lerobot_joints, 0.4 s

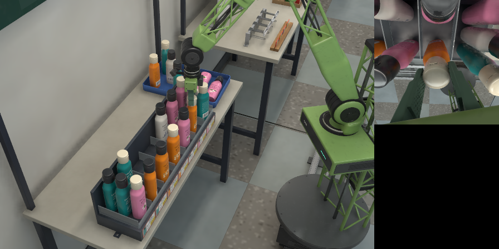R joints 9 26 118 0 37 7, 700 -106 228, 0 0 -100, -29 -96 0, 39. Torso joints 610. Base. Camera 960 1293 1374, -13 -73 -67, -99 17 0
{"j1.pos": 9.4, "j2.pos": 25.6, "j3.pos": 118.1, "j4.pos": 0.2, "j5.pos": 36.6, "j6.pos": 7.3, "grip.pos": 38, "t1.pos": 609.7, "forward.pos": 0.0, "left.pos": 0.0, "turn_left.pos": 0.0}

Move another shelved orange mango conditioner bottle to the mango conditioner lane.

{"j1.pos": 9.4, "j2.pos": 22.7, "j3.pos": 115.8, "j4.pos": 0.2, "j5.pos": 41.4, "j6.pos": 7.5, "grip.pos": 29, "t1.pos": 610.0, "forward.pos": 0.0, "left.pos": -0.1, "turn_left.pos": 0.0}
